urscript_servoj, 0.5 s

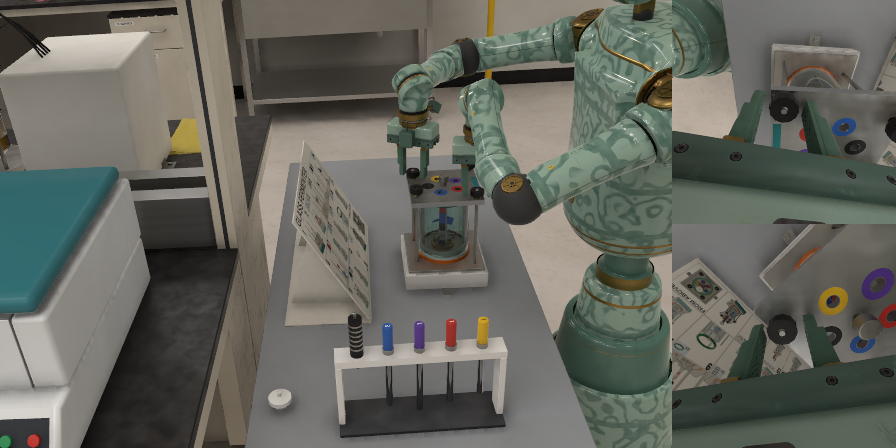R joints 79 28 -78 94 -142 117 143, 481 -117 242, 0 0 -100, -88 47 0, 42. L joints 67 11 -72 110 122 -140 -135, 351 -1 242, 0 -1 -100, 98 -18 0, 42. Torso joints 399. Base. Camera 617 1402 982, 3 -87 -50, -100 0 -6
servoj([1.3834, 0.4868, -1.3629, 1.6375, -2.4856, 2.0449, 2.4906]) # right
rq_move(158) # right
servoj([1.1765, 0.1987, -1.2612, 1.9272, 2.1316, -2.4416, -2.3630]) # left
rq_move(157) # left
set_torso([0.399])
set_base([0.000, 0.000, 0.0000])

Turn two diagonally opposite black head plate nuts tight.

servoj([1.4318, 0.4936, -1.4266, 1.6334, -2.4084, 1.9808, 2.1371]) # right
servoj([1.2302, 0.2126, -1.3165, 1.9295, 2.1048, -2.3477, -2.0213]) # left
set_base([0.000, 0.000, -0.0004])
